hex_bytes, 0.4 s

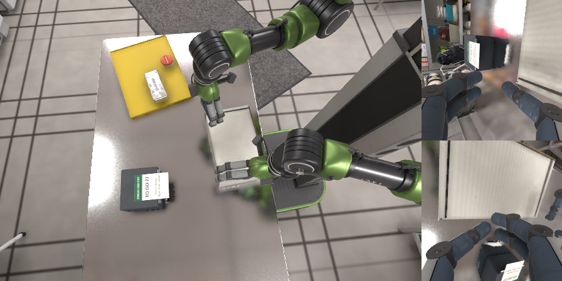R 9 622 296, 17 89 -42, 42 -45 -79, 1, tips 0 -9 144, 12 8 146, -12 10 145. L 41 628 128, -83 55 -7, 54 84 5, 26, tips 0 22 145, 12 -21 147, -12 -21 147. Base. Camera 764, 0 94 35, 100 -1 0

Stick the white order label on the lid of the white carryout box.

82376B73F79D7B6A33FBF8007C281F80083480E8008278138046F2BCE88C801807CC1800800800800800800800800800800800800
